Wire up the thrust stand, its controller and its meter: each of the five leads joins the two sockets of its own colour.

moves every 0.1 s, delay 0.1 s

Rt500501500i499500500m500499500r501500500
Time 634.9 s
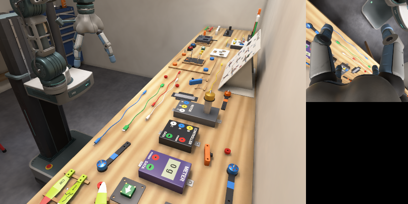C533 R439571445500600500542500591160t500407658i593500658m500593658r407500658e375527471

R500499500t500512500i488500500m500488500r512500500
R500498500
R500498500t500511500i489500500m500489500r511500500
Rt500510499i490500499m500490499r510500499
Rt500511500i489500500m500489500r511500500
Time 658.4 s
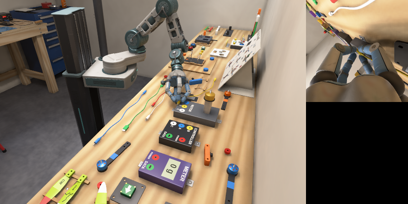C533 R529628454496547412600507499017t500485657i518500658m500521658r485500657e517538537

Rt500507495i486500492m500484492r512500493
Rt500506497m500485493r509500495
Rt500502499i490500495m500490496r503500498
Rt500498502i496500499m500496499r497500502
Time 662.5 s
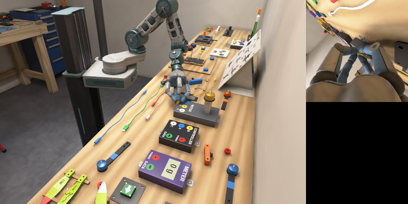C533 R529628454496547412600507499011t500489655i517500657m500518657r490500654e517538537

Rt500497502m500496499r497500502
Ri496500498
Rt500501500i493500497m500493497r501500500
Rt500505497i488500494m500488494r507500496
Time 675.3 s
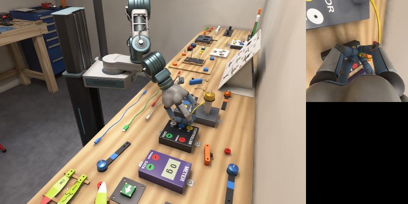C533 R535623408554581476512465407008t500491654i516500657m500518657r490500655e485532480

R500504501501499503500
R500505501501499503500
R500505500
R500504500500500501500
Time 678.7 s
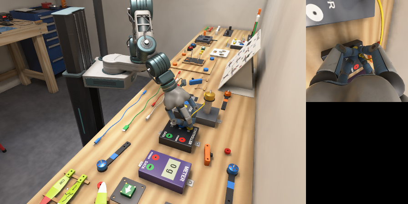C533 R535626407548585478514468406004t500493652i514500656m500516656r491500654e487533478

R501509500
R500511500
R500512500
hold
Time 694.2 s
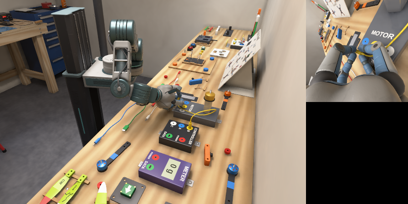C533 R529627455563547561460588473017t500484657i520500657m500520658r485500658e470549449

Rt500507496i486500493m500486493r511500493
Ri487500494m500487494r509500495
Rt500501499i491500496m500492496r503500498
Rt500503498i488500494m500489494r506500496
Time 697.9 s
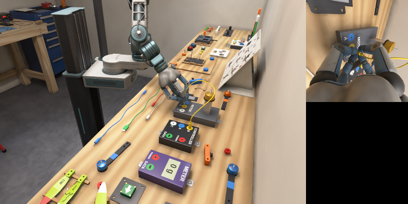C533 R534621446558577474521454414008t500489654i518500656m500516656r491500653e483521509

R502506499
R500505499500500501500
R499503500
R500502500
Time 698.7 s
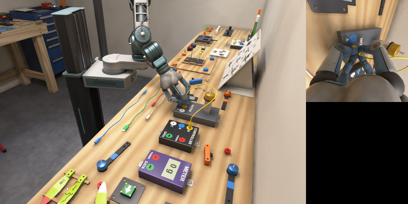C533 R535624445555580475524456413008t500489654i518500656m500516656r491500653e485521507

Rt500510494i477500486m500478487r516500490
Rt500519487i463500473m500464474r529500477
R500501500t500524482i457500465m500459465r535500469
hold
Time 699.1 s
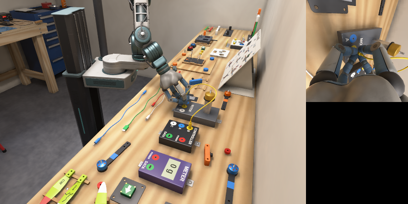C533 R534624445555580475524456413006t500491653i517500656m500515656r493500653e485521507

R500502500
R501505500m500460466
R501507500
R501509500
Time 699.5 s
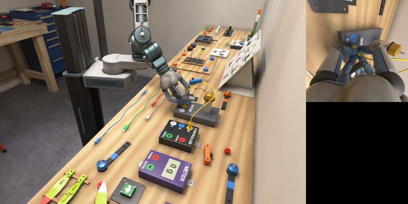C533 R534625445555579475524456413005t500491653i517500656m500514655r493500653e485522507

R501509500
R501511500
hold
R501505500
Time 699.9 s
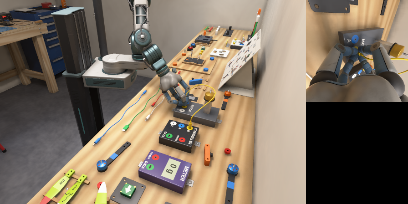C533 R534627445556579475524456413005t500491653i517500656m500514655r493500653e485522505

R500503500
R500501500
R500500500
hold
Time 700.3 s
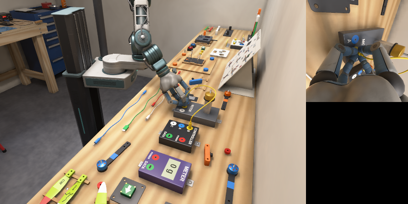C533 R535627445555579475524456413005t500491653i517500656m500514655r493500653e485522505

hold
Rt500512493i476500486m500477486r519500487
Rt500501500i501500500m500501500r501500500
Rt500498500i502500500m500502500r498500500
hold
Rt500500499
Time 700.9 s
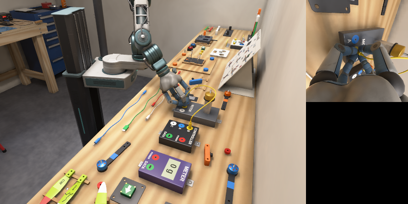C533 R534627445555580475524456413009t500489654i520500657m500517656r491500653e485522505

R500498500
R499495500
R499493501i498500499m500498499
R499493501t500497504i502500501m500503502r496500505
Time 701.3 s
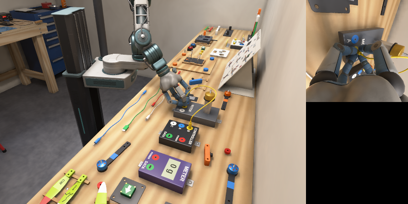C533 R534626445555580475524456413011t500488654i520500656m500518656r490500653e485522506

R499495501r497500504
R499497500t500499503m500504502
Rt500504497i490500496m500490496r507500496
R500501500t500517489i471500484m500471483r526500483
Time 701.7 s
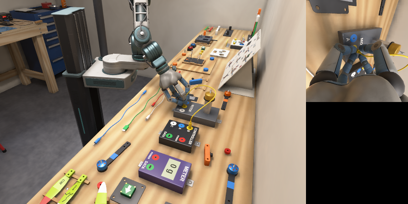C533 R534624446555580475524456413016t500485657i521500657m500520657r487500657e484521508

R501503500t500500501i497500501m500496501r499500501
R500505500t500500501i498500499m500498499r502500499
R500509500t500512493i481500488m500481488r519500487
R501511500t500525483i463500472m500463471r536500471
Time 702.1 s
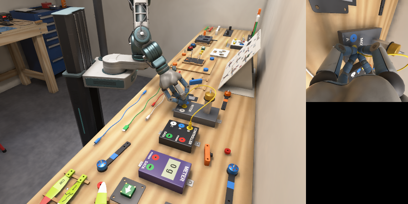C533 R534625446556579475524456413007t500488656i517500656m500514656r490500655e484522507

R500512500t500523484i465500475m500466474r533500474
Rt500518489i471500481m500472481r528500480
R499508501t500515491i476500485m500477485r522500485
R499505501t500511494i481500490m500482490r517500490
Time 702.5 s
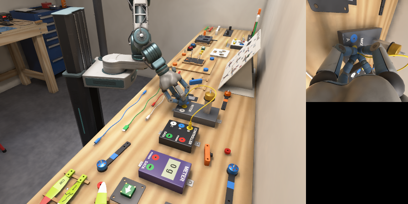C533 R534625445557578474523455414003t500490655i515500655m500512654r493500654e484522506

R499503501t500510495i482500491m500483491r516500491
R499502501t500511494i481500490m500482490r517500489
Rt500512493i480500489m500481489r519500488
Rt500513492i479500487m500479487r520500487
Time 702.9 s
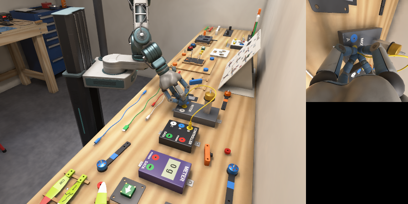C533 R534625446556579475524456414004t500489655i515500656m500513655r492500655e484522507

Rt500514492i478500487r521500486
Ri477500486m500478486
R499502501t500512493i479500488m500480488r519500488
Rt500503497i490500494m500492495r506500495
R499501500t500492501i503500500m500505501r491500501
R499500500t500488502i507500502m500510502r485500502
R499498501i508500502m500511502r486500503
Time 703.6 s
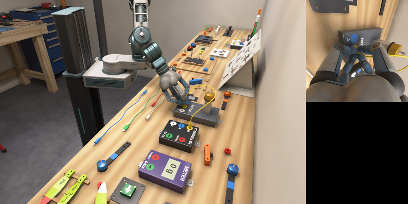C533 R534625446555579475524456413014t500483656i518500656m500516656r486500655e484521507

R498496501i507500502m500509502
R496492502i503500501m500503501
R494488503
R492482504i499500500
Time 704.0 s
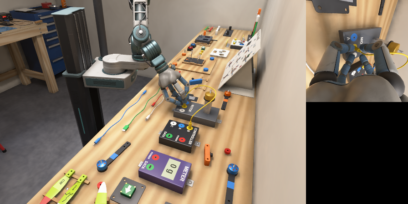C533 R533622446555580475524456413027t500477657i524500658m500524658r478500657e484521509

R490474505m500499500
R488469504497494502500t500495500i504500500m500504500r495500500
R487467503490485505500
R486468500483474508500
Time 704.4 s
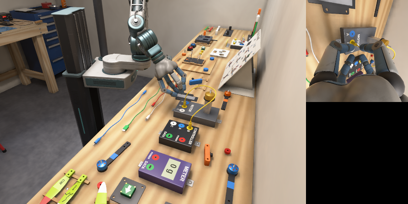C533 R528611448555580475530453417030t500475657i525500658m500524658r475500657e483519518

R485470497477465512500
R484474491474460513500m500501500
R483477486473458514500
R481480481473458513500
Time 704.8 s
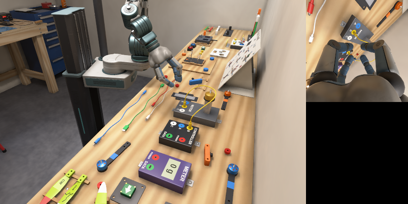C533 R521598446554581476572441464036t500472657i528500658m500527658r473500657e482518524

R481482479474459513500
R484486481477464511500
R489489486483473509500
R493493492489483505500
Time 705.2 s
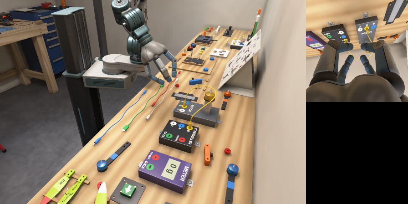C533 R513590437552582477583457534036t500472657i528500658m500527658r472500657e480518516

R497498496495493502500
R499500499
hold
hold
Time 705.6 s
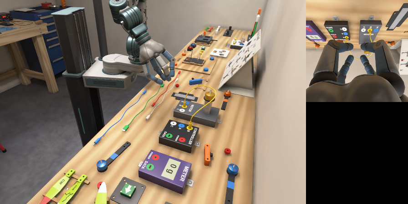C533 R512590436552582477582460542036t500472657i528500658m500527658r472500657e480518516

hold
R500500499
B500500501
B500500503
B499500504
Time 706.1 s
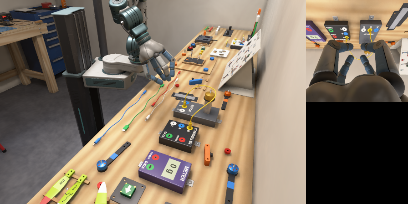C533 R512590436552582477582460541036t500472657i528500658m500527658r472500657e480518515

R500500499 B499500504
R498500498500501500500 B499500504
R498500497 B499500505
R498500497500501500500 B499500506
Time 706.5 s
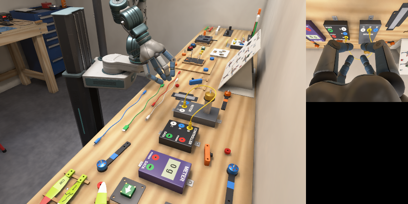C533 R513590437552582477581460542036t500472657i528500658m500527658r472500657e479518516

R498500497 B499500507
R498500497500501500500 B499500507
R497500496500502500500 B499500508
R496500495 B499500509
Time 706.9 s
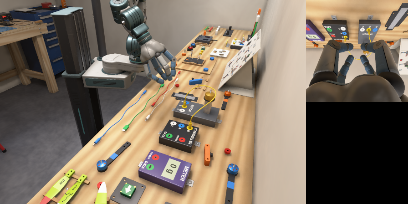C533 R513590437553582477581460542036t500472657i528500658m500527658r472500657e479518516

R496500495500502500500 B499500509
R495500495 B498500509
R495500495500502500500 B498500510
R494500494500502500500 B498500511
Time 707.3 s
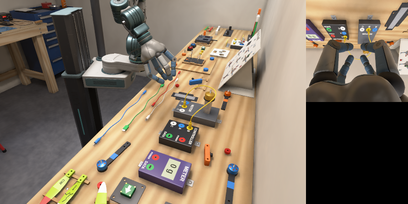C533 R514590438553582477581460543036t500472657i528500658m500527658r472500657e479518516

R495500494500502500500 B498500512
R495500493500502500500 B498500512
R494500492500503500500 B498500513
R494500492500503500500 B498500514
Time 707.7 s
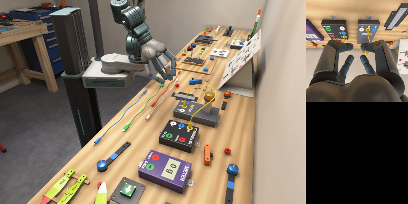C533 R514590438553582478581460543036t500472657i528500658m500527658r472500657e478518517

R494500492500503500500 B498500514
R493500492500503500500 B497500514
R493500491500503500500 B497500515
R492499491500503500500 B497500516
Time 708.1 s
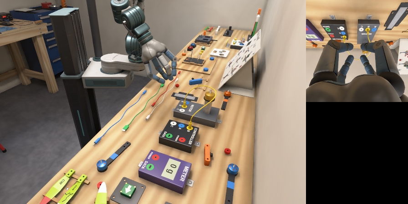C533 R514590438553582478581459543036t500472657i528500658m500527658r472500657e477518517

R493500491500503500500 B497500517
R492500490500503500500 B497500517
R491500489500503500500 B497500517
R491500489500503500500 B497500517
